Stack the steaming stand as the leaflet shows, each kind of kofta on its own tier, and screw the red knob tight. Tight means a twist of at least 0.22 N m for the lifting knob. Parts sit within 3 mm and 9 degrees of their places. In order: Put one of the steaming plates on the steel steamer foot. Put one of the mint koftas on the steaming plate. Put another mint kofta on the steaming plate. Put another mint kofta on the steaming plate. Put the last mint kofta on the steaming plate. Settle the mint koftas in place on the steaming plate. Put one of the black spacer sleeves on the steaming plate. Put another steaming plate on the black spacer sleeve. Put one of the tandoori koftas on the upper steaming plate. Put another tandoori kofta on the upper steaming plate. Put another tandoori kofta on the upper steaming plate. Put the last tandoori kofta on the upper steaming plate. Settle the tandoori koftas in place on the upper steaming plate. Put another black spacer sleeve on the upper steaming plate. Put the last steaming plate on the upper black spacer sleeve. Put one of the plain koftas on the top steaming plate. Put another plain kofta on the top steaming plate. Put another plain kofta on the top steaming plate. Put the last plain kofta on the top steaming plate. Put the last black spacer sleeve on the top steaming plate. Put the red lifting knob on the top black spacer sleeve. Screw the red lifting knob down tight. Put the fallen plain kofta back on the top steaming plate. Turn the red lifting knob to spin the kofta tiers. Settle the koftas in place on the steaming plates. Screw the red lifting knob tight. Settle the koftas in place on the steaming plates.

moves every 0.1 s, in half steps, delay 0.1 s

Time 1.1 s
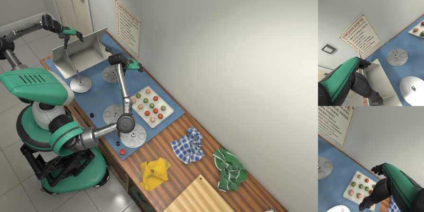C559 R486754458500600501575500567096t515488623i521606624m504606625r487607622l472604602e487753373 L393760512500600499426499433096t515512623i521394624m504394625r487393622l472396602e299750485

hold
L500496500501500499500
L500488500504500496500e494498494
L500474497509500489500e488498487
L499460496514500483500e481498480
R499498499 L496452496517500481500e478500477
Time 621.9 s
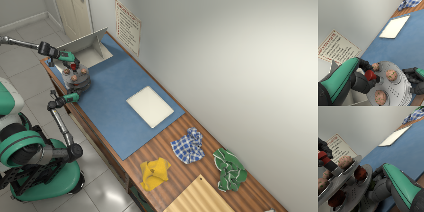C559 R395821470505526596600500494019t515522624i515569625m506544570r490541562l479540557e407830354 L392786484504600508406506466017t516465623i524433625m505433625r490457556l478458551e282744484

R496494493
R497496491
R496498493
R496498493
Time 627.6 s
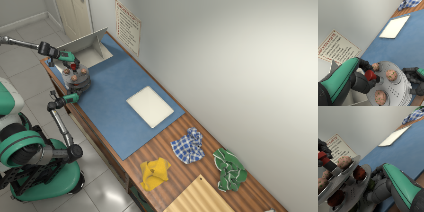C559 R395821469505526596600500494030t515516625i515578625m506543573r490540564l479539558e407831353 L392786484504600508406506466017t516465623i524433625m505433625r490457556l478458551e282744484

hold
R496498482e509498489
R497498465e512498475
R497496450e512500463
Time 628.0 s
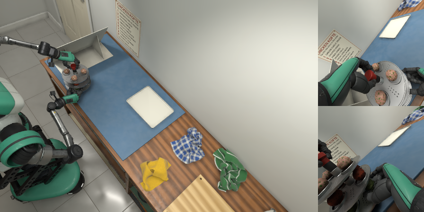C559 R394821467505526596600500494030t515516625i515577625m506543574r490540566l478539559e408831353 L392786484504600508406506466017t516465623i524433625m505433625r490457556l478458551e282744484

R495496446e511502459
R494492445
R497486450501498501500
R502468465503496500500
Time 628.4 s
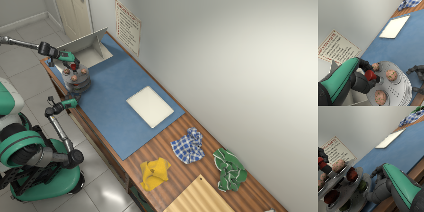C559 R394821457505526596600500495030t515516625i515577625m506543574r490540566l478539559e410831345 L392786484504600508406506466017t516465623i524433625m505433625r490457556l478458551e282744484

R506454480503496500500
R506446494503494500500e518484505
R506448506501494499500e519482515
R505460523501496499500
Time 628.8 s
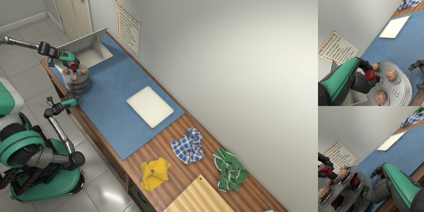C559 R395812454501525597600501498030t515516625i515577625m506543574r490540566l478539559e413829341 L392786484504600508406506466017t516465623i524433625m505433625r490457556l478458551e282744484

R502476537
R498490547
R498494549
R498496544e494494539
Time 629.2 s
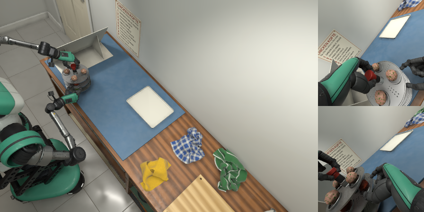C559 R396808462500525597600501499030t515516625i515577625m506543574r490540566l478539559e413827348 L392786484504600508406506466017t516465623i524433625m505433625r490457556l478458551e282744484

R499498534
R498498518
hold
hold
